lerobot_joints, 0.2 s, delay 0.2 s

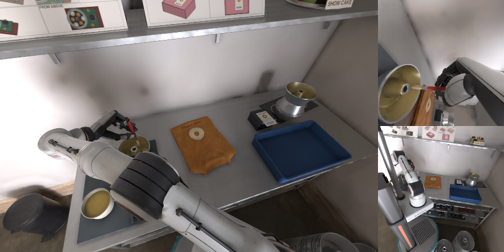R joints -89 53 61 -94 100 26, 302 647 1046, 50 -56 -66, 80 59 11, 7, tips 21 50 176, 33 79 177, 10 79 180, -14 61 79, -31 59 72. Torso joints 583. Base. Head 26 50. Camera 9 194 1645, 58 28 -77, 44 -90 0
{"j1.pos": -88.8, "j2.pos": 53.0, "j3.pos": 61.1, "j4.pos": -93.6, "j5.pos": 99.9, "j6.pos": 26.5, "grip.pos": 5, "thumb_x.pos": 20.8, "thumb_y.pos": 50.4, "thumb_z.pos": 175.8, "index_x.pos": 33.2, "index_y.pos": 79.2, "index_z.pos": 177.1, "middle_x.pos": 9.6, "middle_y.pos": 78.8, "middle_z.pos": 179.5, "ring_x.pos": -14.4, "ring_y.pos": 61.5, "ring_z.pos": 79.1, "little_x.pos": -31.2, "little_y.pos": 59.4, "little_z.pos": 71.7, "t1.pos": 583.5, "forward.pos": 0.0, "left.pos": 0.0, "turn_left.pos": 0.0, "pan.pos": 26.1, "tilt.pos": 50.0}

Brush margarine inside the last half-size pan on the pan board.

{"j1.pos": -88.6, "j2.pos": 53.0, "j3.pos": 60.7, "j4.pos": -93.7, "j5.pos": 100.1, "j6.pos": 25.9, "grip.pos": 0, "thumb_x.pos": 23.8, "thumb_y.pos": 67.4, "thumb_z.pos": 170.8, "index_x.pos": 30.3, "index_y.pos": 67.2, "index_z.pos": 172.1, "middle_x.pos": 8.6, "middle_y.pos": 73.8, "middle_z.pos": 176.4, "ring_x.pos": -15.0, "ring_y.pos": 61.2, "ring_z.pos": 79.5, "little_x.pos": -30.2, "little_y.pos": 58.7, "little_z.pos": 72.7, "t1.pos": 583.4, "forward.pos": 0.0, "left.pos": 0.0, "turn_left.pos": 0.0, "pan.pos": 26.1, "tilt.pos": 50.0}
